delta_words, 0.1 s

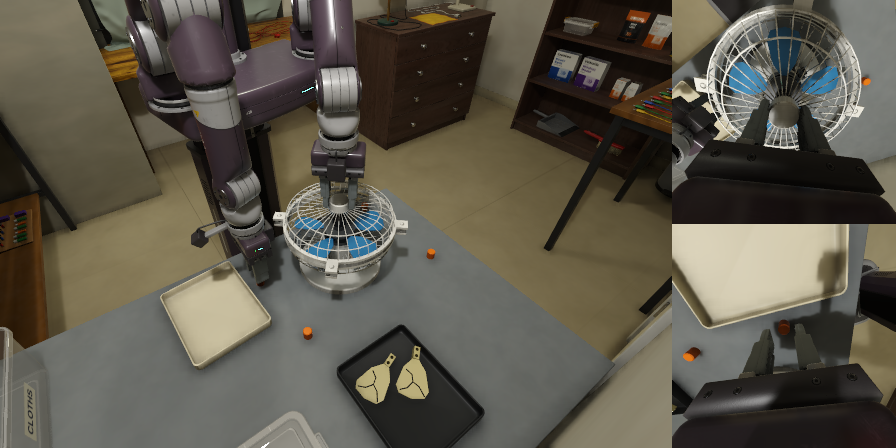R -180 586 496, -1 100 1, -56 -1 83, 32. L -1 446 557, 0 100 1, 99 0 -12, 41. Base. Camera 632, -1 68 74, 100 2 0

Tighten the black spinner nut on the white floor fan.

R right 0 L down 4 away 1 close 10
